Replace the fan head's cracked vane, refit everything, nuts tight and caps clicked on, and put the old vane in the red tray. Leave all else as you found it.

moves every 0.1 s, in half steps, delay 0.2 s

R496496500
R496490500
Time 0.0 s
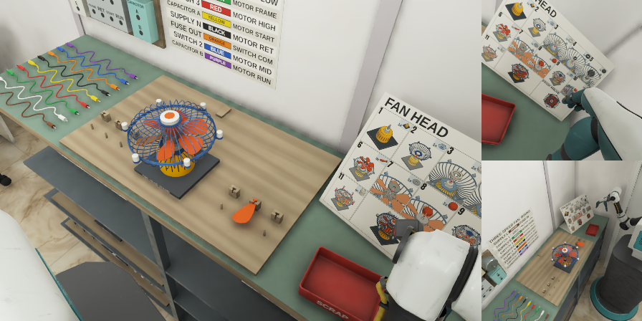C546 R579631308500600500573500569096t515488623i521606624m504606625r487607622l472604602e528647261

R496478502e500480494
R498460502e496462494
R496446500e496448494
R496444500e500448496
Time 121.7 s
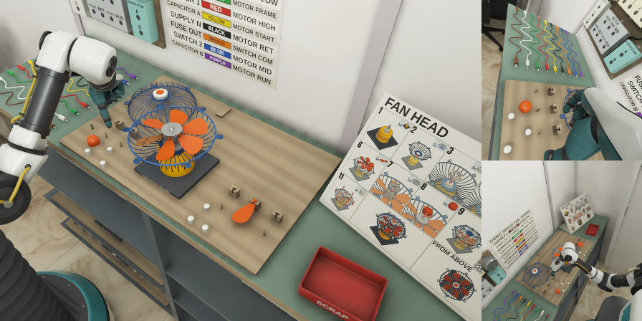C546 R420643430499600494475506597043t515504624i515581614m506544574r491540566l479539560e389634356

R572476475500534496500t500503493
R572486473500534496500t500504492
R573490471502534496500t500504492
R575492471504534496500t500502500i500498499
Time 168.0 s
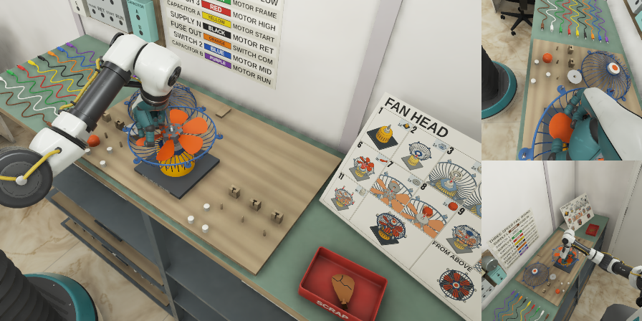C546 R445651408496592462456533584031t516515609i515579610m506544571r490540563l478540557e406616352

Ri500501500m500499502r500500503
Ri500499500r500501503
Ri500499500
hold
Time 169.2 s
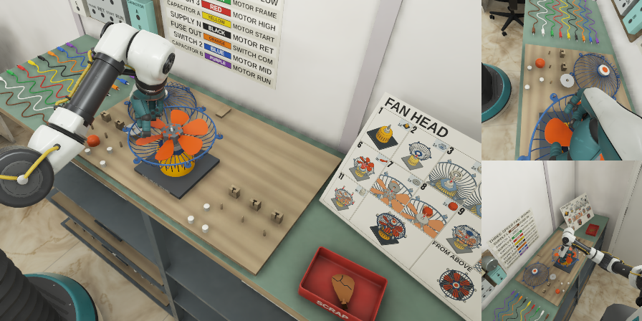C546 R442643413496593464469533589033t516513610i515580611m506543574r490541567l479539560e406616353

R469488551512534488500
R469498549512532490500
R469512549514532490500
R467526549516532490500
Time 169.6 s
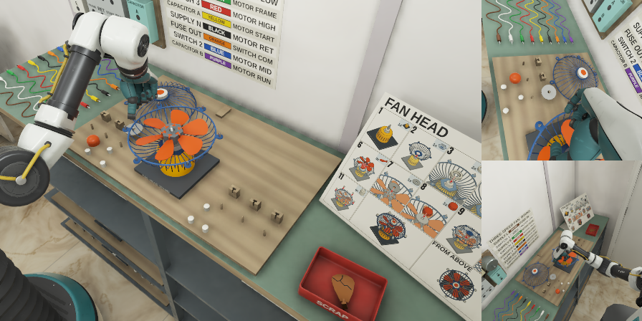C546 R436641425495596474495526596033t516513610i515580611m506543574r490541567l479539560e400622357

R467548549518532490500
R471570548520530492500
R473582544520528492500
R475586542518526492500
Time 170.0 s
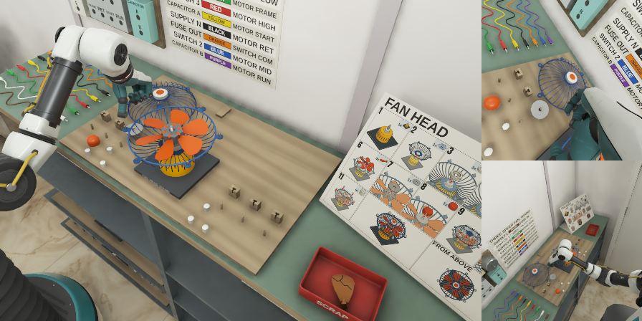C546 R430651436496599487519513597033t516513610i515580611m506543574r490541567l479539560e387631359

R481572532516520494500
R488552522512514494500
R492528510
R494508502502502498500
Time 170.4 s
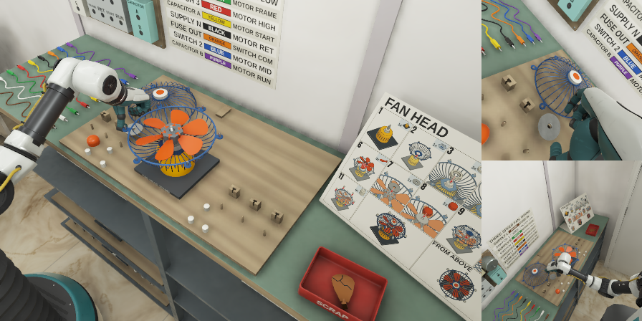C546 R426667444499600499534501594033t516513610i515580611m506543574r490541567l479539560e374637359

hold
hold
R498508500
R498520500
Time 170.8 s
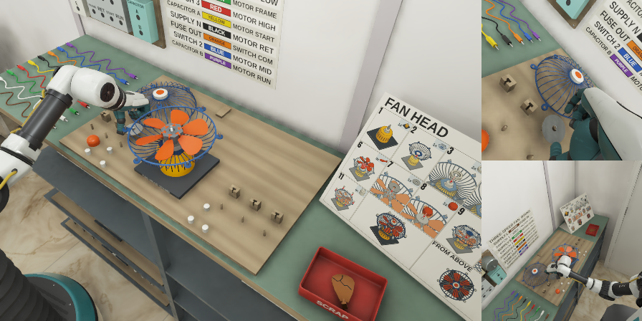C546 R426668444500600500535500594033t516513610i515580611m506543574r490541567l479539560e373637359

R498526500
R498522500
R496512498
hold
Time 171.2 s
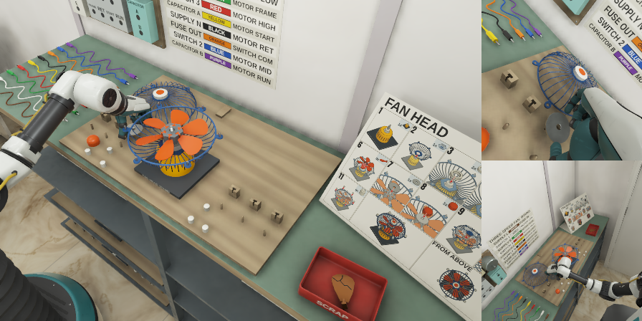C546 R426673445500600500535500594033t516513610i515580611m506543574r490541567l479539560e372638359

hold
Rt500504497i501495497
R498498500
hold
Rt501503498i501495499
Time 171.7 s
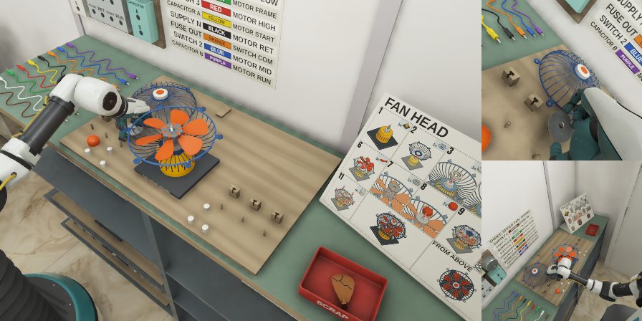C546 R426674444500600500535500594030t516515608i516578609m506543574r490541567l479539560e372638358

R498496500t501501499i501495500
Rt500502499i500499499
Rt499504499i500497498m500500498r500500497l500500498
Rt499506499i500495498m500500497l501500497
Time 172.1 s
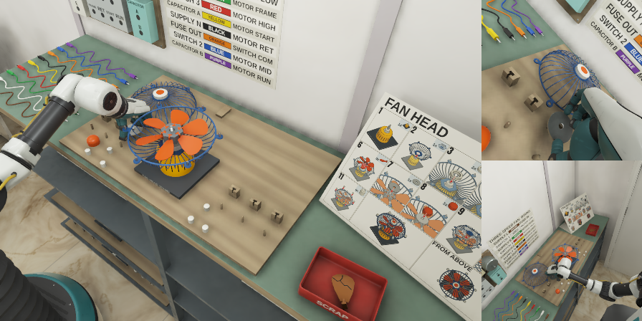C546 R426674445500600500535500594027t517517607i517575608m506543574r490541567l479539560e372638359

Rt500505499m500500497r500500497
Ri501494499m500500497r500500497l501501497
Rm500500497r500500497
Rm500500497r500500497l500500498
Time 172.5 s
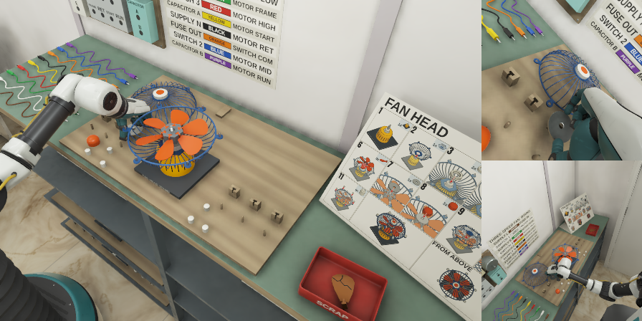C546 R426674445500600500535500594027t516518607i516576608m506544571r490541564l479539557e372638359

Rm500500497r500500497l500500498
hold
Rm500500497r500501497l500501498
hold
Rm500500497r500501497l500501498
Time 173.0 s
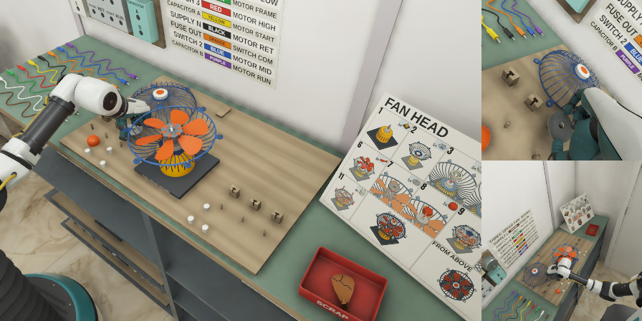C546 R426674444500600500535500594027t516518607i516576608m506544567r490541559l479540553e372638359

R496498502
hold
R498498500m500501499r500501499l500501499
hold
R498496500
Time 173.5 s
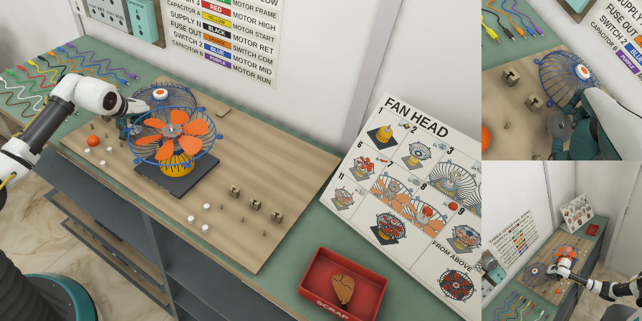C546 R426674445500600500535500594027t516518607i516576608m506544563r490542556l478542551e372638359

hold
R498492500
R498488500
R498486500
R498484500
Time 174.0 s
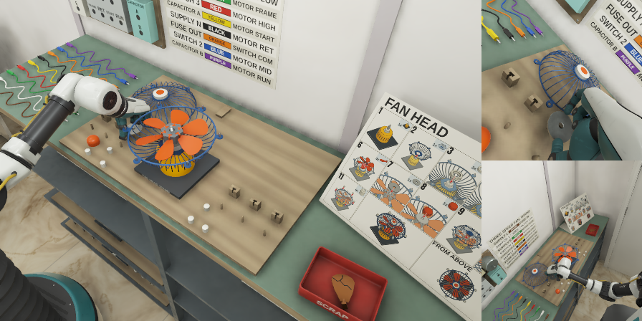C546 R426673445500600500535500594027t516518607i516576608m506545563r490542556l478542551e372638359

R498480500
R498478500
R500466496
R506444490502500502500
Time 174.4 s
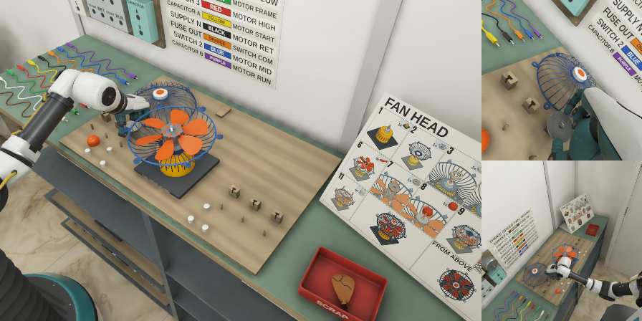C546 R426670445500600500535500594027t516518607i516576608m506545563r490542556l478542551e373637359

R516420482
R526404474502500502500
R535400467502500500500
R545410457502502500500
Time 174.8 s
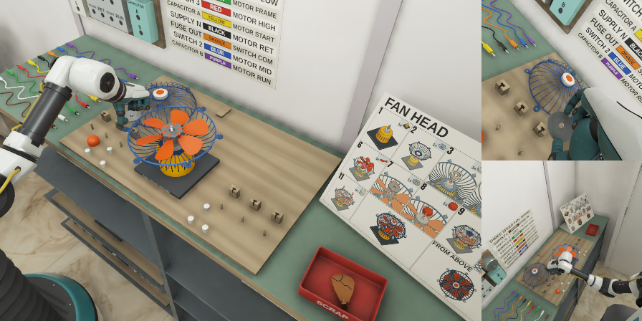C546 R430655441499600501535499593027t516518607i516576608m506545563r490542556l478542551e380635357

R559430445500502500500
R573454435498502498500
R579478431498502498500
R581496429498502500500
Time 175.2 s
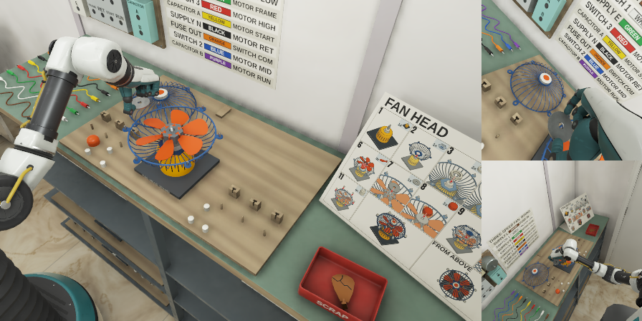C546 R442640430500600501537499593027t516518607i516576608m506545563r490542556l478542551e398626344

R571506437498502500500
R553516455
R532516473500500500500
R512506488
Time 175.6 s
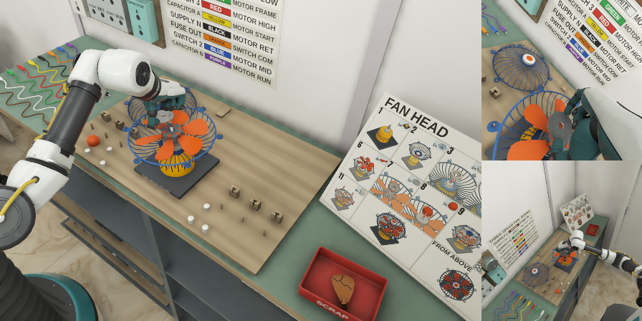C546 R458642417500600500538500593027t516518607i516576608m506545563r490542556l478542551e409614329

hold
hold
hold
R498506500502500504500
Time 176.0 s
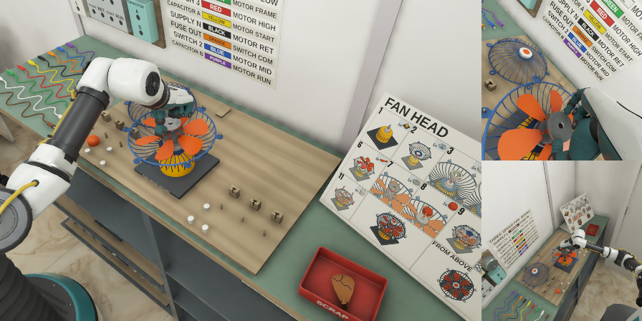C546 R460643416500600500538500593027t516518607i516576608m506545563r490542556l478542551e410613327

R500514500504500508500
R500516500504500506500
R498516500t499503499i500495498r500501500
R496510500t500501500i500498500r500501500
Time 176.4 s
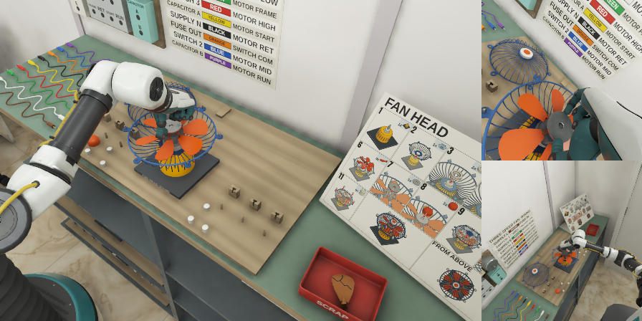C546 R460646416496600502538499593027t516518607i516576608m506545563r490542556l478542551e410613327

Rt500499500i500501500r500499500
Rt500497501i500504501r500499500
Rt499495504i499506504
Rt499495504m500500502r500500501l500499501
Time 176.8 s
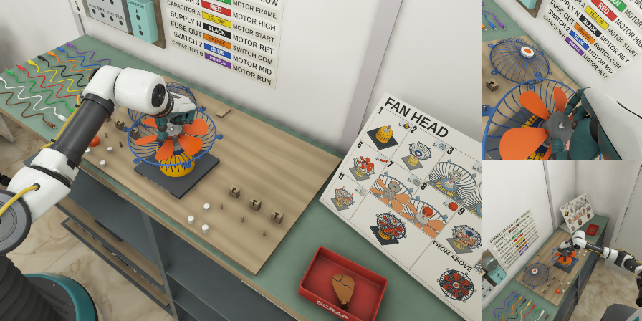C546 R460648416496600503538499593029t516517607i516577608m506545563r490542556l478542551e409614327

Rm500499506r500498503
Ri500500501m500498507r500499506l500499504
Rm500499507l501497505
Rm500500505r500500503l501498506
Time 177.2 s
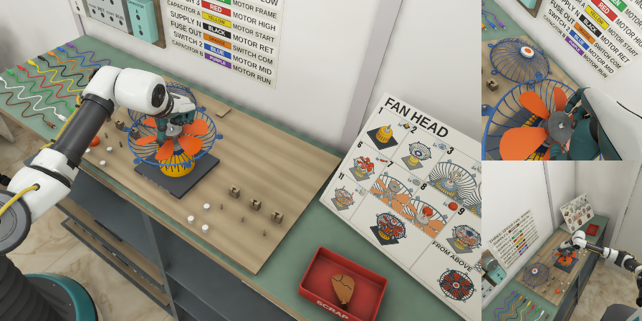C546 R460648416496600502538499593035t515512611i515582612m506543568r490540559l478541552e409614327

Rm500501504r500500502l501499504
Rr500500502l500501503
Rl500500502
R498494500r500500502
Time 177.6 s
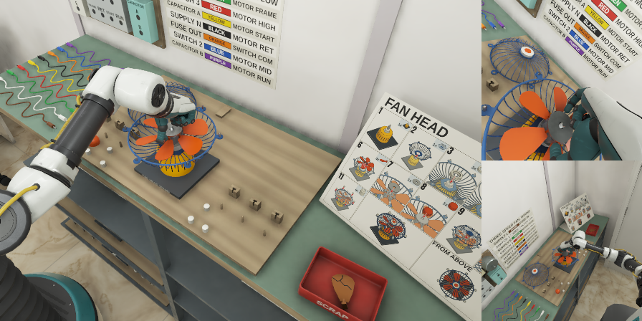C546 R460648416496600502538499593035t515512611i515581612m506544574r490541563l478539558e409614327

R498480500r500500502
R494466502500498500500
R482460508498488498500
R468464513498478498500
R462474517498478498500
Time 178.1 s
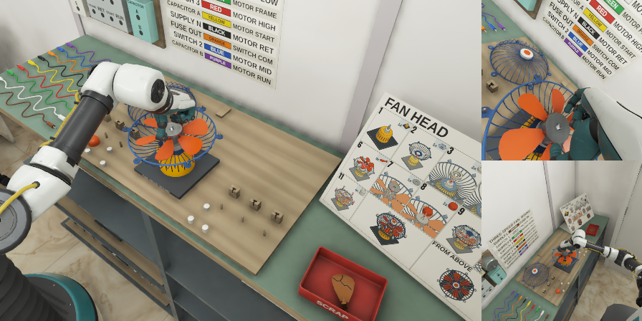C546 R459643416496600502536499593035t515512611i515581612m506544574r490541565l478539559e411612327

R464484517498480498500
R478490512
R492494504500496500500
hold
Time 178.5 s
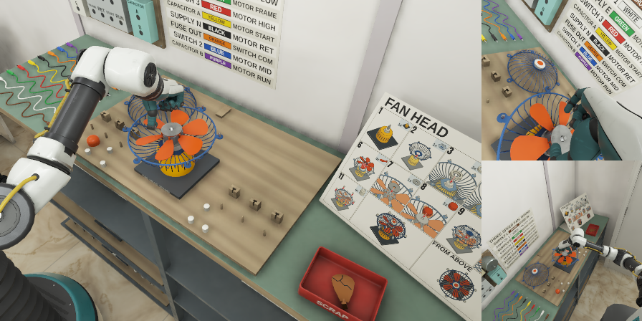C546 R452639419498600500521500598035t515512611i515581612m506544574r490541566l478539559e410613329

hold
hold
Rt500498503i500503504m500500504
Rt501492510i502511511m499503522
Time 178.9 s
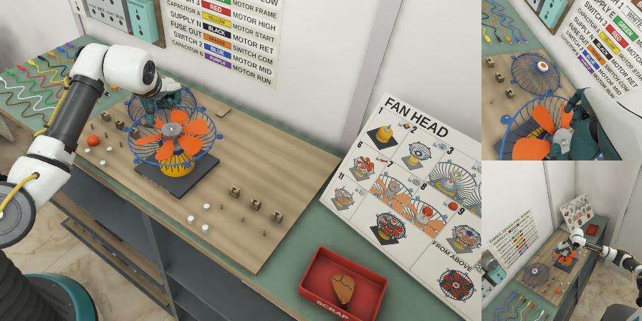C546 R452639419497600500521500598035t515512611i515581612m506544574r490541566l478539559e410613329

Rt501484512i505519512m498524542
Rt501480509i505519507m500549544
Rt499484503i506509502m501558528
Rt500492500i505504499m502537509
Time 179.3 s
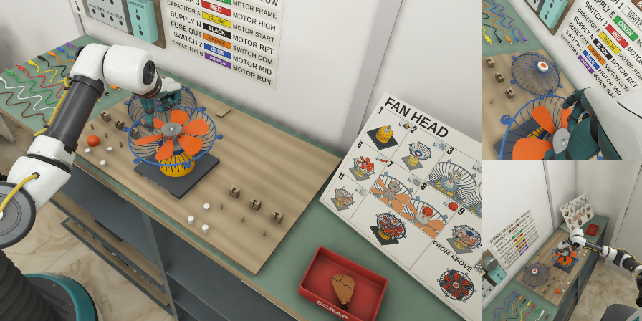C546 R452639419497600500521500598071t516497624i519601625m504564616r490541566l478539559e410613329

Rt499497499m501520501
hold
Ri500501500
hold
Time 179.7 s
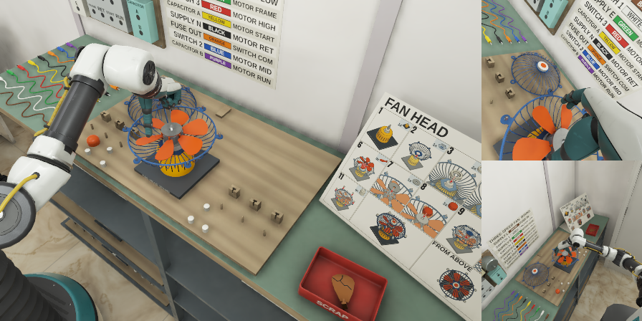C546 R452639419497600500521500598096t515488623i524605624m506605626r490541566l478539559e410613329

R496496502t500508502i500494502m500495500
R480496508498492500500t500517501i500484501m500488499
R460494513498484500500t500516501i500485501m500489500
R446494519496478500500t500511500i500489500m500488500
R438494523496474498500t500512500i500489500m500488500
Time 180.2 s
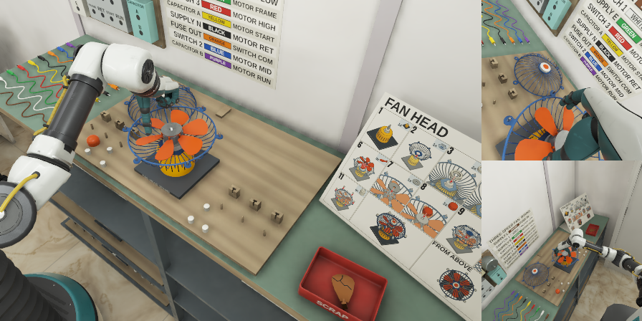C546 R448639421497600499515501599077t515502625i524592626m506596625r490541566l478539559e409614331

R436496525496474500500t500514500i500489500m500488500
R438498521496474500500i500489500m500488500
R440500519498472500500t500503500i500495500m500490500
R438504519498472500500t500502500i500496500m500495500
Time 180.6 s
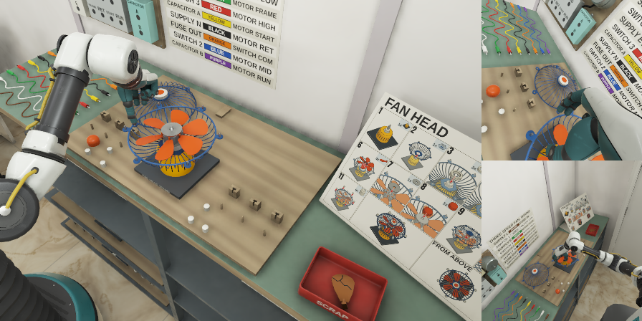C546 R436639425498600496496504600049t515516625i524579626m506582625r490541566l478539559e405620339

R438512519498472502500t500499500m500499500
R438518519500474502500t500505499i500496499m500499499r500500499l501501499
R440530519500474502500t500501500i500498500m500499500r500499500l501500500
R440540517502474500500t500505499i500497499m500496499r500500499l500500499
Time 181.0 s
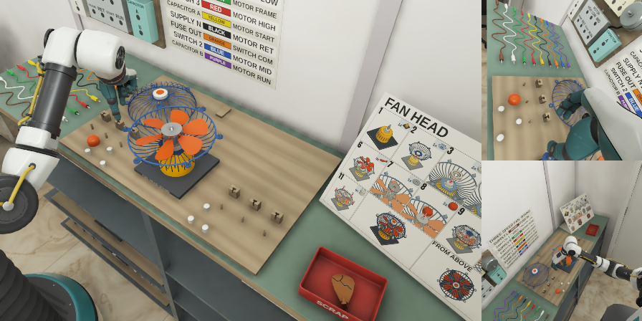C546 R423642429499600495475505597043t515518624i524575625m506577625r490541565l479539559e397626346

R442546517502474500500t500499500i500501500m500499500r500500501l500500501
R444550517504474500500
R446556517504474502500
R448556517504476500500
